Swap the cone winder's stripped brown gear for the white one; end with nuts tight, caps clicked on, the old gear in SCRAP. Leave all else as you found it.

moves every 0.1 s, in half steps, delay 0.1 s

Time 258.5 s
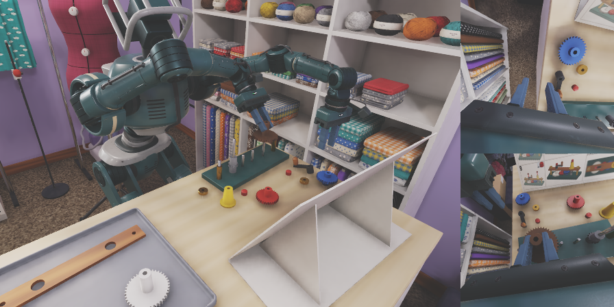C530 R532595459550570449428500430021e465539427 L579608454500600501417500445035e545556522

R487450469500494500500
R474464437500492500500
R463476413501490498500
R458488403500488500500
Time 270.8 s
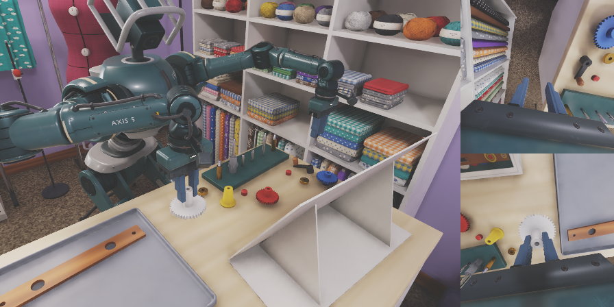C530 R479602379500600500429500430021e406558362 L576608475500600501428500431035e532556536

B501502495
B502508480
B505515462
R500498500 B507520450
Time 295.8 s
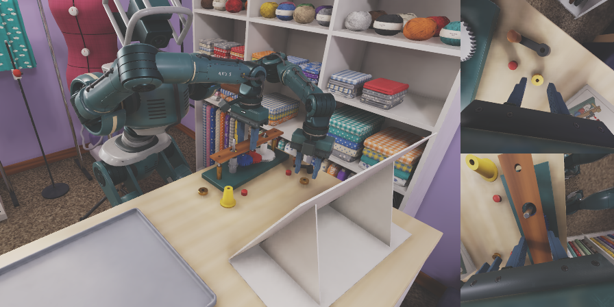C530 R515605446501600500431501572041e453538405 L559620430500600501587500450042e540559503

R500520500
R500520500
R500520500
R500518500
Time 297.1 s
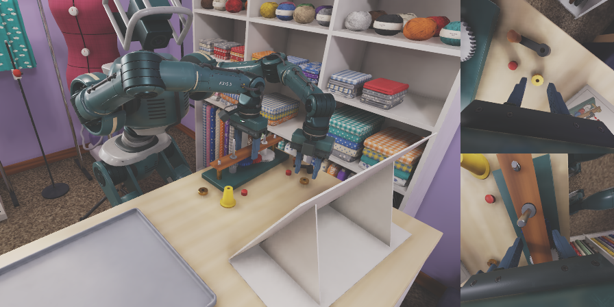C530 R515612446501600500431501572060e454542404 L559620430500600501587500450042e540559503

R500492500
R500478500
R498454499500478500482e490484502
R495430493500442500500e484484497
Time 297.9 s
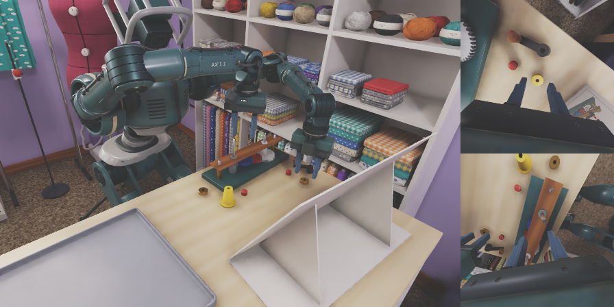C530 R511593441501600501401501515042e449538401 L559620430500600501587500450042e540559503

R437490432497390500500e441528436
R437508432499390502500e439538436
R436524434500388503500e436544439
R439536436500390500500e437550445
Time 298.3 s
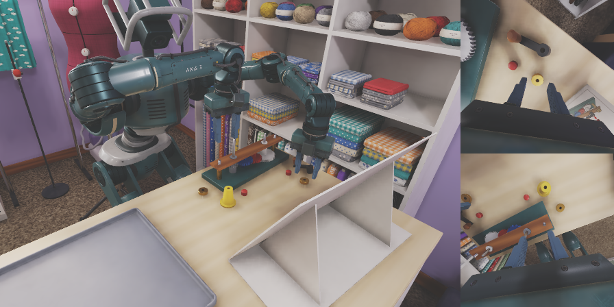C530 R498592427501600500420501440042e436543388 L559620430500600501587500450042e540559504

R445548441500390500500e440554450
R450558448499392502500e444554458
R461556460499406502500
R478546477500432500500
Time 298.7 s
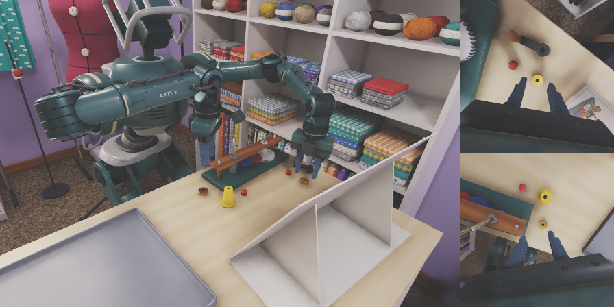C530 R486602415501600500485500401042e424554377 L559620430500600501587500450042e540559504

R492530491500460500500
R498514499500482500500
hold
hold
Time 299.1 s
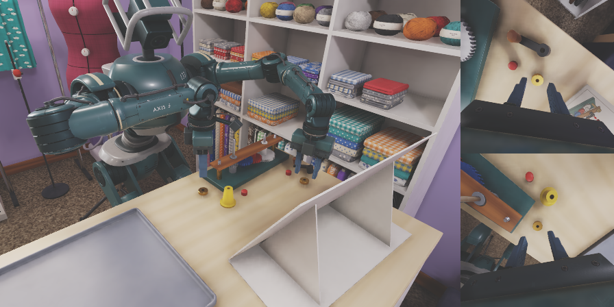C530 R484607413501600500511500401042e420560375 L559620430500600501587500450042e540559504

R498514499 L500508500
R498530499 L500518500e500502500
R498550499 L502530501e501506498
R500562500 L500532500
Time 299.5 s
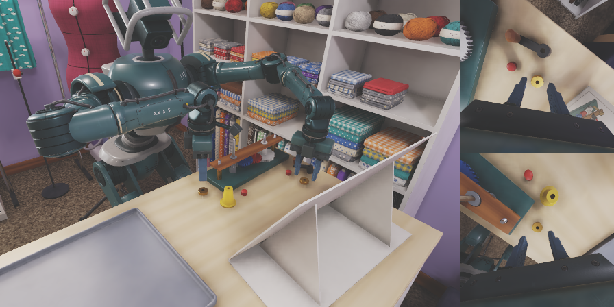C530 R484611413501600500510500401042e420561374 L559622431500600501587500450042e540560503

R499566502 L500524500
R500558500 L500512500498500499460
R500540500e503510500 L500504500498500499460
R500522500e500502500 L500502500500500500461
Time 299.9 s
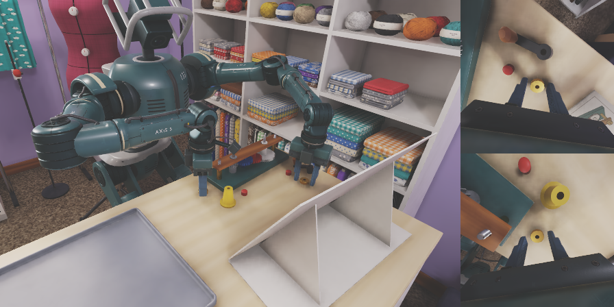C530 R484624413501600500510500401042e420568373 L559627430500600500586500450035e540562503

R500508500498500499500
hold
hold
R500500500500500500460
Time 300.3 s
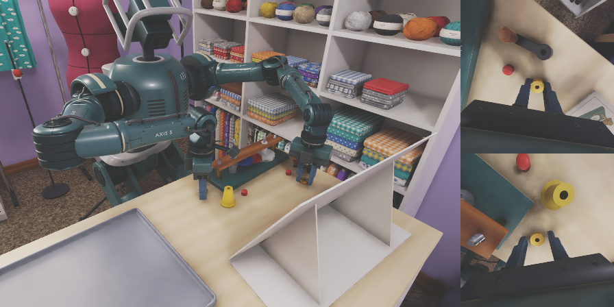C530 R484626413501600500510500401042e420568373 L559627430500600500586500450025e540562503

R500500500500500500460
R500500500500500500461
hold
hold
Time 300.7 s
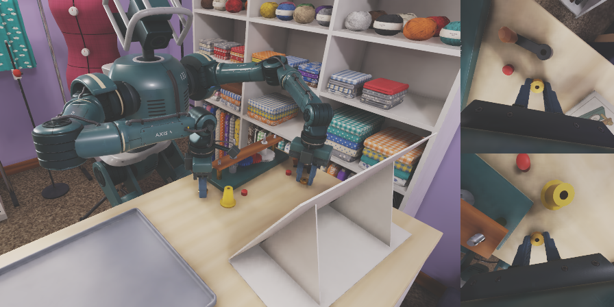C530 R484626413501600500510500401026e420568373 L559627430500600500586500450025e540562503

hold
L500498500
L500484500
R500498500 L498466506
R500486500 L487446528
R502470501 L475432555
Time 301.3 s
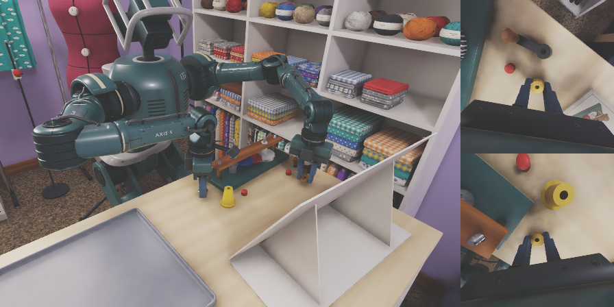C530 R484626413501600500510500401025e420568373 L559623431500600500586500450025e540560504

R505446507500494500500 L465430577499498502500e515446588
R508426512499486502500 L459438588e512450595
R519414524499482502500 L455446595e506458599
R529416534500480500500 L455450598
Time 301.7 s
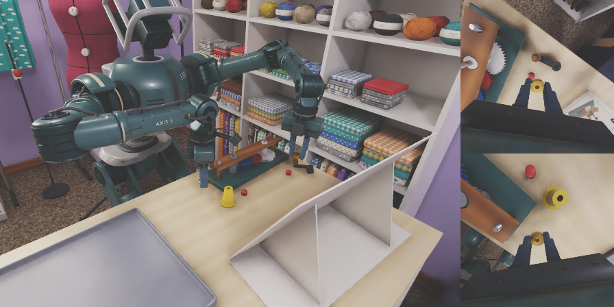C530 R485616414501600500515500401025e421563374 L552610445501600499587499451025e543550521

R537426543500482500500 L455454598502498501500
R539438548500484500500 L457460592
R532458540500488500500 L466470573
R521476525500492500500 L476480548
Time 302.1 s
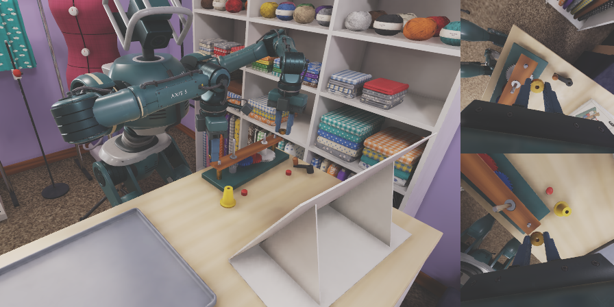C530 R492600423501600500528499404025e431556380 L544600465501600499587499451025e543545541

R511490512 L488490521
R505498504500498500500 L496496507
L500500503502500501500
hold
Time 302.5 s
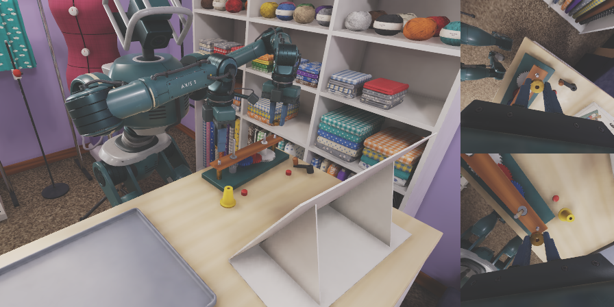C530 R495597426501600500531499405025e435554382 L540597471500600500587499451025e542545547

L500502500
R498510499 L500510500
R498520499e495504496 L502520501
R498532499e497508495 L502532501e503506503
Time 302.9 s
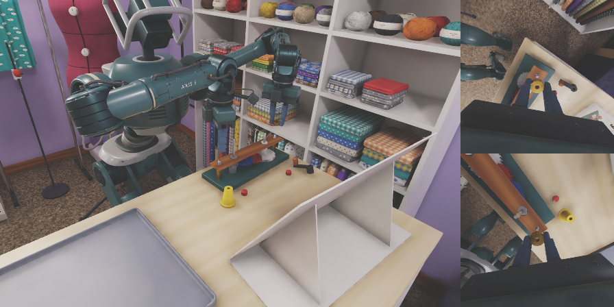C530 R495597426501600499532499405025e435554382 L541598471500600500587500451025e542545547

R500536500e498514493 L500536503e503508503
R500534500e499516494 L499532502e504510501
R500528500e498514496 L500528500e504510501
R500522500e498510496 L500522500
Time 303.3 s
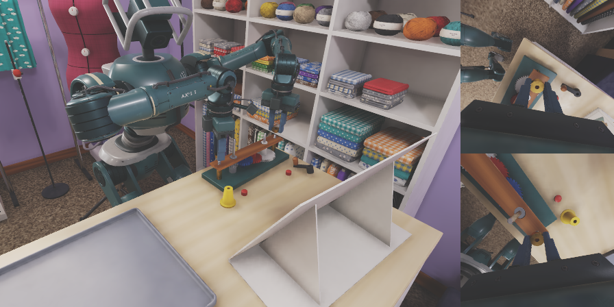C530 R495604426501600499532499405025e435557381 L541605472500600500587500451025e543547548

R500516500 L500518500
R500510500 L500520500
hold
R500504500
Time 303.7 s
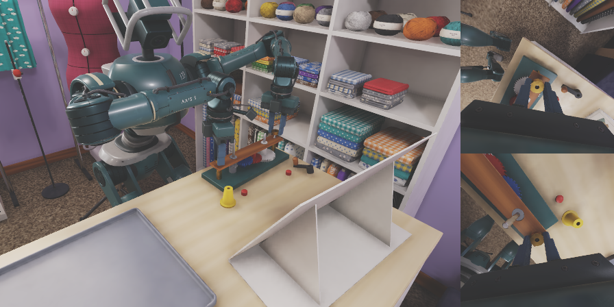C530 R495608426501600499532499405025e435558381 L541606472501600499587499451025e543548548

hold
L500518500
L500508500
L500496500
L500476500
L500456500
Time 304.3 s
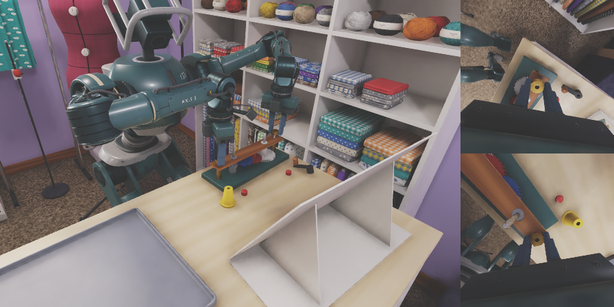C530 R495608426501600499532499405025e435558381 L541606472500600500587500451025e543548548

L500454500
L500466500
L501482498
hold
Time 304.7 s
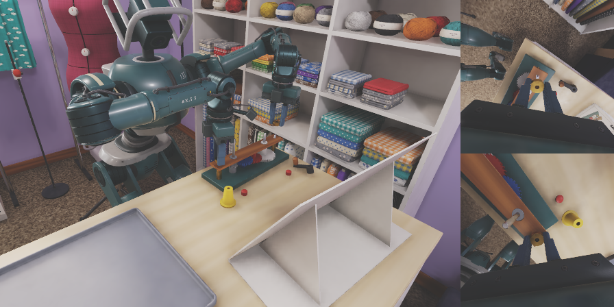C530 R495608426501600499532499405025e435558381 L541597472500600500587500451025e542545548

hold
L500500500
L500502500
L500510500
L500522497500500503500
L500532497
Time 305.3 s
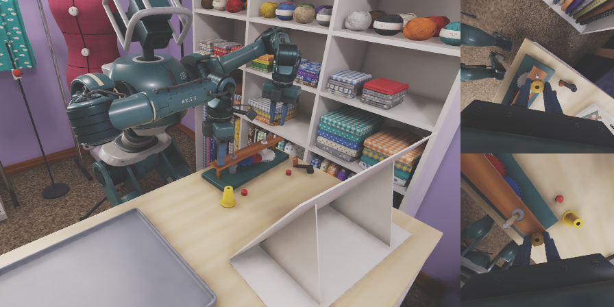C530 R495608426501600499532499405025e435558381 L541598472500600500587500451025e542545548

L501536498500500500500e504506498
L500532500
L500526500
L500522500
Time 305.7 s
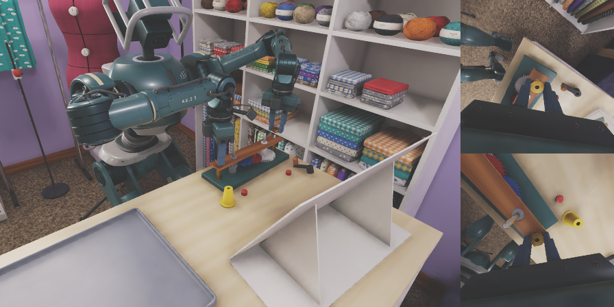C530 R495608426501600499532499405025e435558381 L541605471499600500587501451025e543547547

L500518500
L500510500
hold
hold
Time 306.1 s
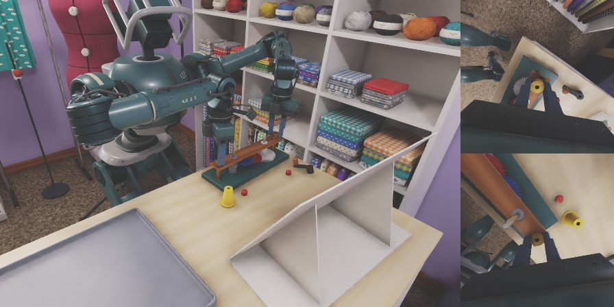C530 R495608426501600499532499405025e435558381 L541608471500600500587500451025e544548547

R500504500502550501500 L500504500500550500500
R500504500502600501500e496488502 L500504500498600499500e506514499
R500504500500622500500 L500504500498622499500
R500504500500626500500e495482503 L500504500498626499500
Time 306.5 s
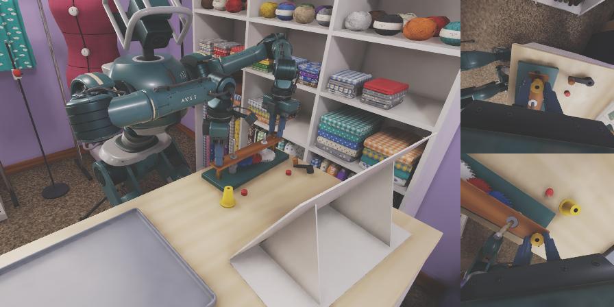C530 R495608426501600500488500401025e435557381 L541608471499600500558500419025e544550547

R500504500503626500500e493478505 L500504500497626497500
R500504500501626498500 L500504500497626497500
R500504500500626500500e495478506 L500504500497626497500e504516501
R500504497502628501500 L500504500497626500500
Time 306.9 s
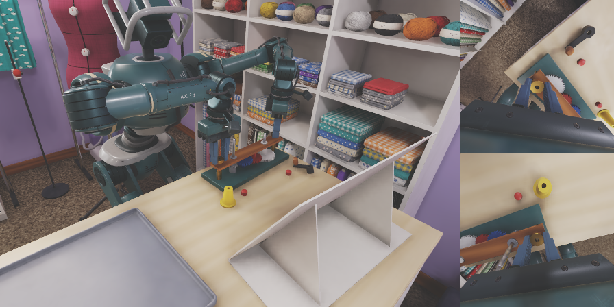C530 R495608426501600500415501447025e434552382 L541608471500600501473500404025e546553547

R500504497502626501500e494476508 L499504502497626500500e504514501
R500504497500626500500 L499504502496626499500
R500504497500626500500e494474511 L499504502496626499500
R500504497500626500500 L500504503498626499500
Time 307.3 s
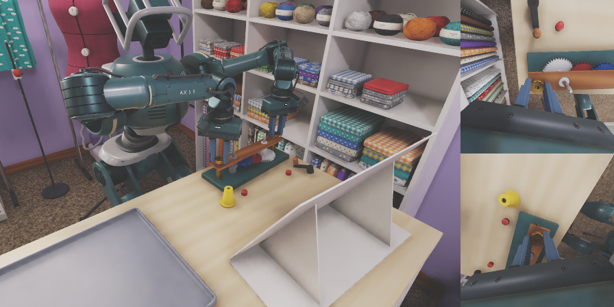C530 R495608427501600500406501534025e433547384 L540608471500600500408500461025e547556546

R498504496500628500500e495472512 L500504503498628499500e503512500
R498504496502628501500 L500504503498628499500
R498504496502626501500e493470515 L500504503498626499500
R497504497500626500500 L500504503498626499500e503512500
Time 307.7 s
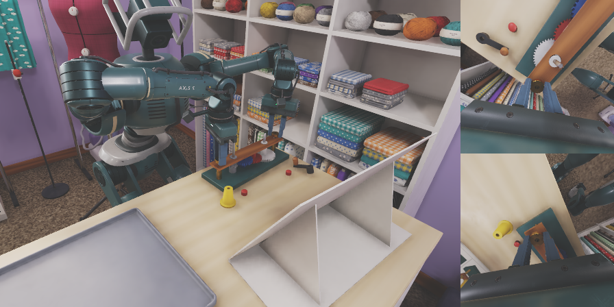C530 R495608426501600500468500595025e432542386 L540608471499600500413499549025e547559546

R497504497500626500500 L500504503497626497500
R497504497502626501500e495470519 L500504503497626497500
R497504497502626501500 L502504504497626497500
R497504497502626501500e495466525 L502504504497626497500e502510501
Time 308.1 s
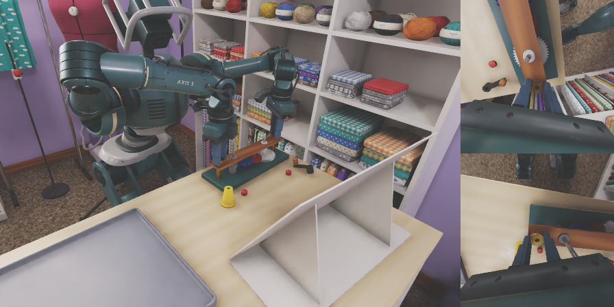C530 R495608426502600500554499584025e431535390 L540608471499600500483499599025e548562546

R497504497502626501500 L502504504497626497500
R497504497502626501500e496464530 L503504503497626497500
R497504497502626501500 L503504503497624497500
R497504497500620500500 L503504503497620497500e500506503
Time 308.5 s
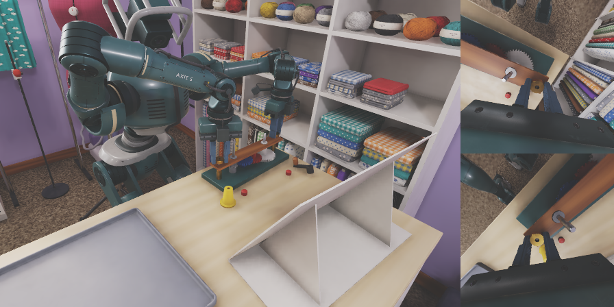C530 R495608426501600500599499510025e431528396 L540608471499600501567500575025e549564546

R497504497500590500500e500490510 L503504503498588499500
R497504497500546500515 L502504501500546500515
R498504499499474502500 L502504501502474501500
R500502500499412502500 L502502501502414501500
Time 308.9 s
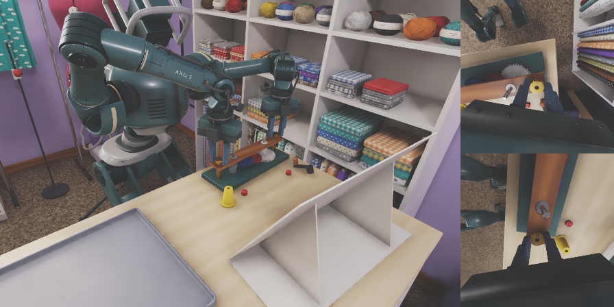C530 R495608426501600500592499462032e430525399 L540609471499600501594501534034e549565546

R500500500500382500500e501536467 L500498500502382501500
R500500500500376500500 L500498500502376501500
R500500500500376500500e502534473 L500498500503376500500e497486503
R502500501500376500500 L500500500503376500500
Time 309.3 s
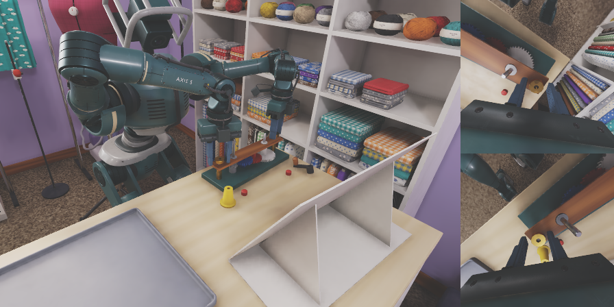C530 R495608426501600500591499542040e431532393 L541609471499600500539500592040e548564546

R500500500500376500500e504532477 L498500499502374501500
R500500500500376500500 L498500499502376501500
R500500500500376500500e504528483 L500500500503376503500e496484502
R500500500500376500500 L500500500503376503500
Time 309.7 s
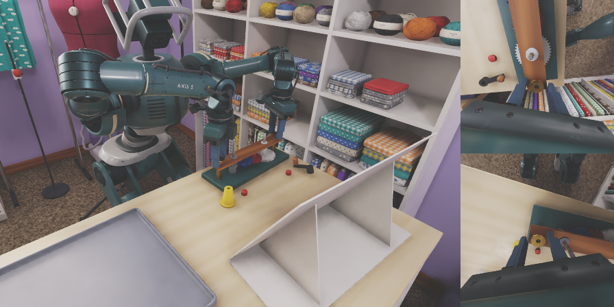C530 R495608426501600500523500597040e431539388 L540609471500600500452500588040e548562546

R500500500498376499500e505526488 L500500500502374501500
R500500500500374500500 L500500500502374501500
R500500500499376502500e506526489 L500500500502376501500e496484502
R502500501498376499500 L500500500503376503500
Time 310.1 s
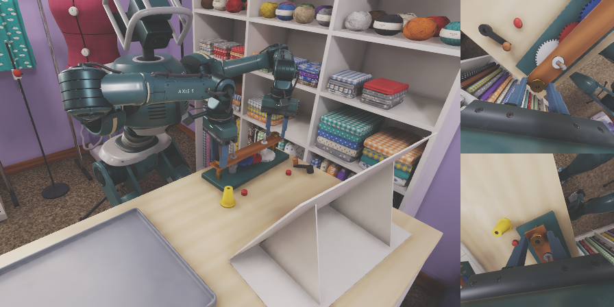C530 R495608426501600501439500579040e432545385 L540609471499600500401499517040e547559547

R502500501498374499500e506522492 L500498500502376501500
R500500500500374500500 L500500500502376501500
R500500500500376500500e505522494 L500500500503376503500e494484501
R500500500500376500500 L498500499503374503500
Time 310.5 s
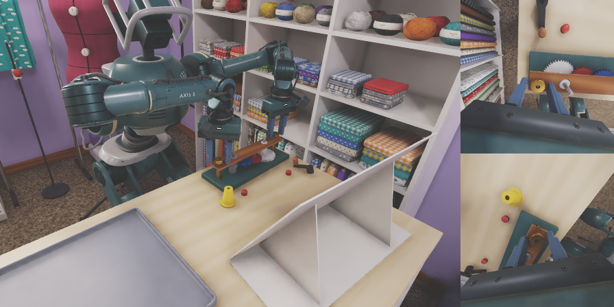C530 R495608426501600500400501501040e433550383 L540609471500600500425500434040e546556547

R500500500498376499500e505520494 L501498498502376501500
R500500500498376499500 L500500500502376501500
R500500500498376499500e505518497 L500500500502376501500e494482501
R500500500499376502500 L498500499503374503500
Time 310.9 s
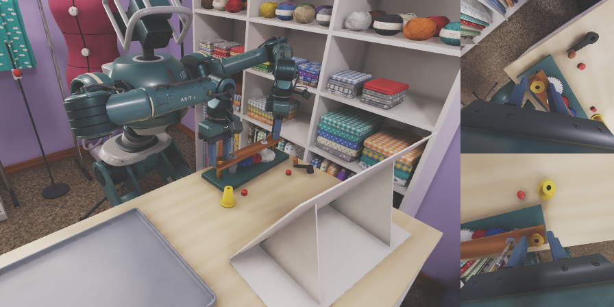C530 R495608426501600500436501423040e434555381 L540608471499600500505500400040e545553547

R500498500500376500500e504514498 L500498500502376501500
R500500500500382500500 L500500500502382501500
R500500500500412500500 L500500500502412501500e493484499
R500502500500448500460 L500500500502448501460
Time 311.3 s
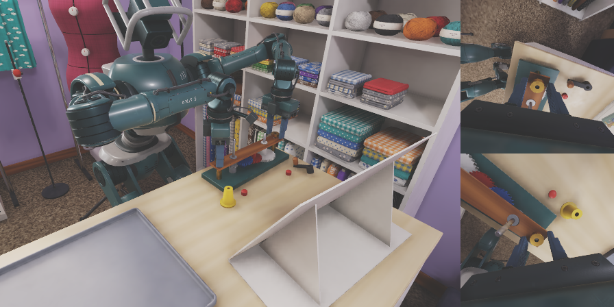C530 R495608426501600500516500401040e435559381 L540608471499600500579501439040e544550547

R500500500500478500500 L500500500500478500500
hold
R500500500 L500500500
R500500500500500500500
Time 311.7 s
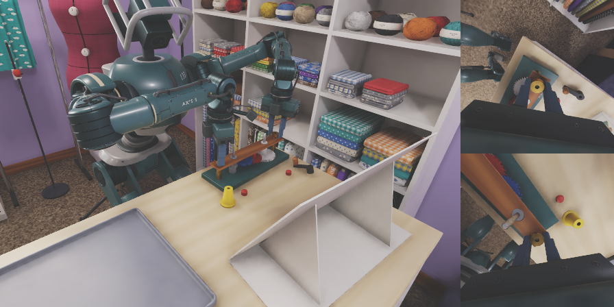C530 R495608426501600500532500405026e436560380 L541608471499600500587501451025e543548547

hold
R500500500500508500500 L500500500500508500500
R500500500500550500500 L500500500500550500500
R500500500500596500500e497484503 L500500500498596499500
R500500500500620500500 L500500500498620499500
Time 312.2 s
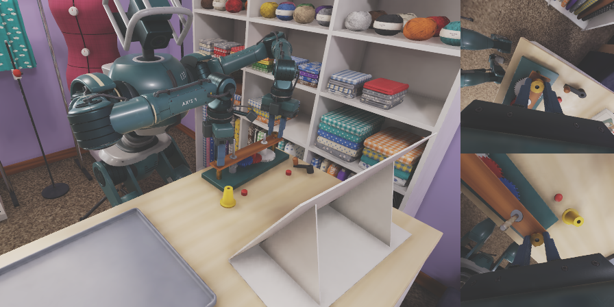C530 R495608426501600500519500402025e436560380 L541608471499600500580501440025e544549547

R501500498500624500500e493476505 L500500500497624497500e506514502
R501500498500624500500 L500500500496624499500
R500500497500624500500e495476506 L500500500496624499500
R500500497500626500500 L499500502496626499500
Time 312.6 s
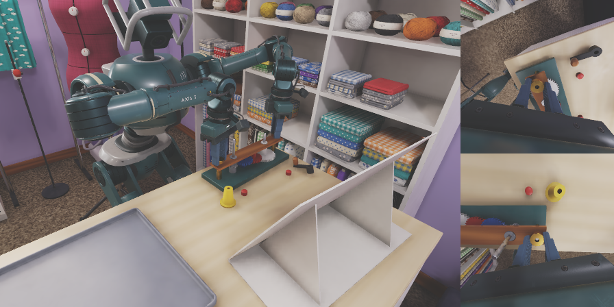C530 R495608426501600500437501423025e435555381 L540608471499600501505501400025e545553546

R500500497500626500500 L499500502496624499500e503512505
R500500497500626500500e494476508 L500500503496624499500
R498500496500624500500 L500500503496624499500
R498500496500626500500e492474506 L500500503497626497500
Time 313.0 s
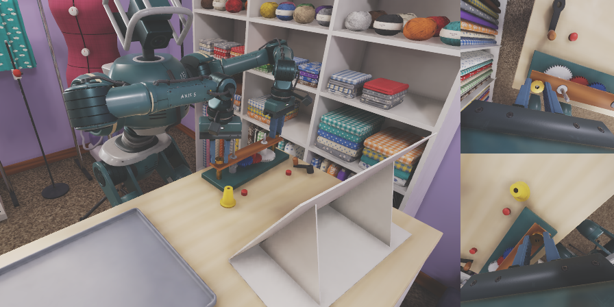C530 R495608427501600500400501501025e434551383 L540608471499600501425500433025e546555546

R498500496500626500500 L500500503498624499500
R497500497500624500500e494472511 L500500503498624499500e503512500
R497500497500624500500 L500500503498624499500
R497500497500624500500e491470514 L500500503497624497500
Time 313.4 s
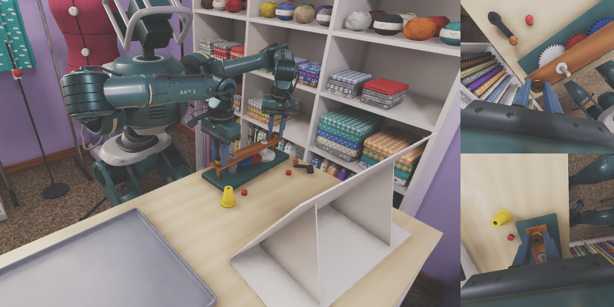C530 R495608426501600500439501579025e433546385 L540608471499600500401499517025e547559546

R497500497500624500500 L500500503497624497500e502510501
R497500497502626501500 L502500501497626497500
R496500499502626501500e494470516 L502500501497624497500
R496500499500624500500 L502500501497624497500
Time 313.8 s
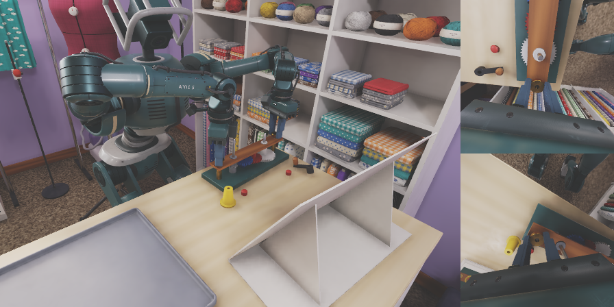C530 R495608426501600500524500597025e432540388 L540608471499600500452499588025e548561546

R496500499502624501500e495464522 L502500501497624497500e502508501
R496500499502626501500 L502500501497626497500
R497500500500626500500e495464527 L502500501496626499500
R497500500500624500500 L502500501496624499500
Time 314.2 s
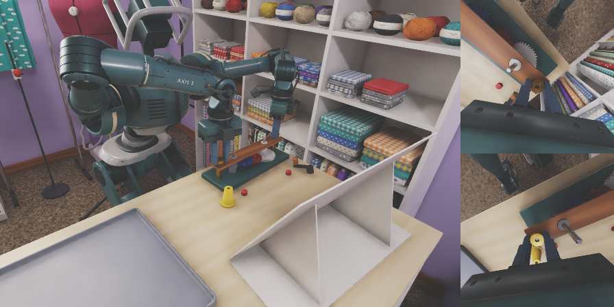C530 R495608426501600500591499542025e431533392 L540609471499600501538499592025e549564545

R497500500500618500500e496466533 L502500501496618499500e501508506
R498500499500588500500 L502500501496588499500
R498500499500552500500 L502500501497552500500
R498500499500522500500 L502500501500522500500
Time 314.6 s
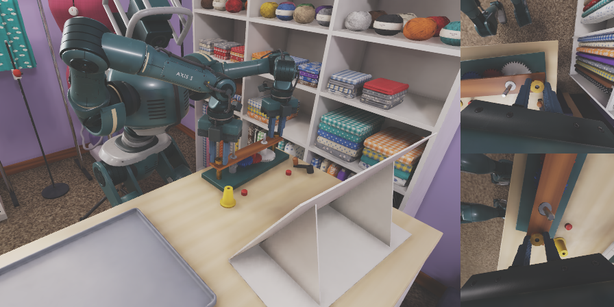C530 R495608426501600500593499464025e431527398 L540609471499600501593500537025e549565545

L502500501500506500500
hold
R498500499500500500500
hold
R498500499500492500515 L502500501500490500515
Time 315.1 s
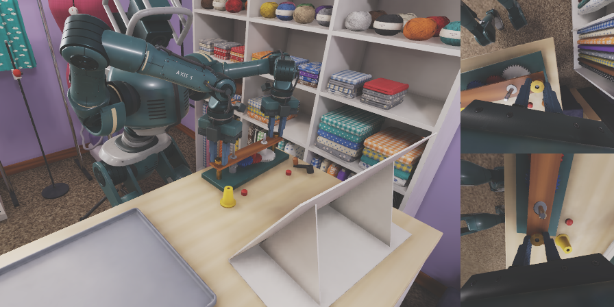C530 R495608426501600500589499455025e431526399 L540609471499600501596500527025e549566545

R498500499500450500500e499512486 L502500501500450500500
R500500500500402500500 L502500501502404501500
R502500501500378500500e503534468 L500500500502380501500e497486503
R500502500500376500500 L500500500502376501500
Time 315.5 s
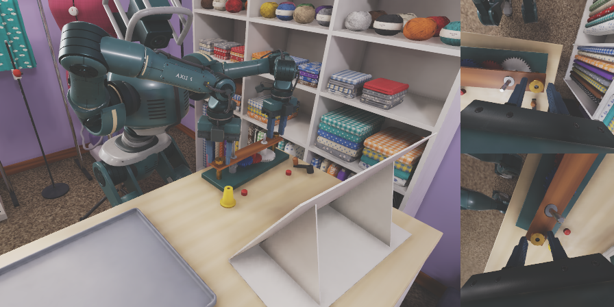C530 R495608426501600500600499499040e431529396 L541609471499600500575500567040e549565546

R499500502500376500500e503534474 L500498500502376501500
R500500500500376500500 L500500500502374501500
R500500500500376500500e505530478 L500500500502374501500e494486501
R500500500500376500500 L498500499503376503500
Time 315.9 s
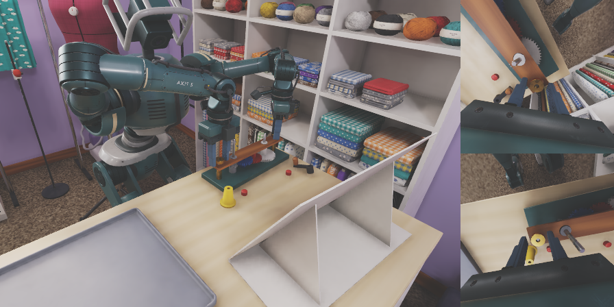C530 R495608426501600500564499577040e431536390 L541609471500600500495500600040e548563546

R500500500499374502500e506528484 L500500500503376503500
R500502500497376500500 L500500500502376501500
R502500501498376499500e506526487 L500500500502374501500e496484502
R499500502500376500500 L500500500502376501500
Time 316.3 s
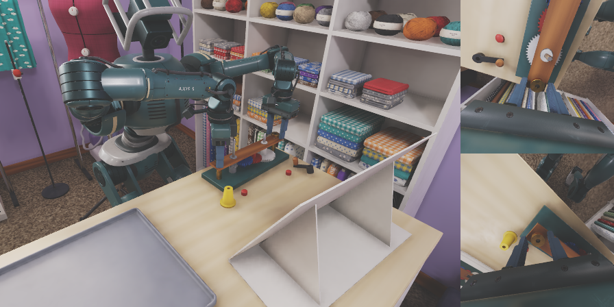C530 R495608426501600500479501598040e432542386 L540609471499600500418500558040e548561547

R500500500500376500500e505526488 L500500500503376503500
R500502500500376500500 L500502500503376503500
R500500500500376500500e506524492 L500500500502374501500e494484501
R500500500499374502500 L500500500502376501500
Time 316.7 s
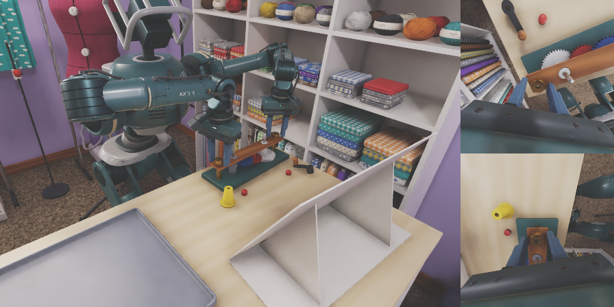C530 R495608426501600500411501545040e433548383 L541609471499600500404499472040e547558547

R500500500498376499500e505522494 L500498500503376503500
R500500500498376499500 L498500499503376503500
R500500500500376500500e504518495 L498500499502376501500e494482501
R500500500500376500500 L500500500502376501500
